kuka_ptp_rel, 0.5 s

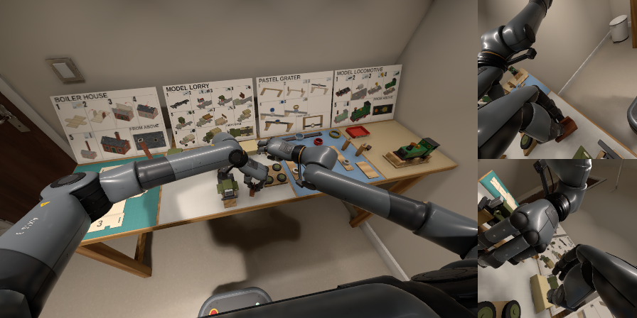R joints 9 68 -34 119 41 -10 -5, 578 -191 120, 60 19 -78, 42 76 50, 27, tips 17 25 123, 26 69 125, 6 68 125, -13 40 66. L joints 63 27 -71 94 89 -56 -36, 471 -128 57, 0 -1 -100, 26 96 -1, 0, tips 16 -38 123, 24 -54 125, 6 -54 124, -13 -40 60. Torso joints 707. Base. Camera 128 -13 609, 67 -11 -74, -16 -99 0

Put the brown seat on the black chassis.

R: PTP_REL {A1 0.04, A2 0.21, A3 -0.09, A4 -0.07, A5 0.16, A6 0.22, A7 -0.02}
R: GRIP(27.2)
L: PTP_REL {A1 -1.81, A2 7.35, A3 -0.44, A4 12.01, A5 -18.40, A6 5.14, A7 31.46}
L: SET_thumb({thumb_x 0.6, thumb_y 0.0, thumb_z -1.0})
L: SET_ring({ring_x 0.0, ring_y -1.0, ring_z -1.7})
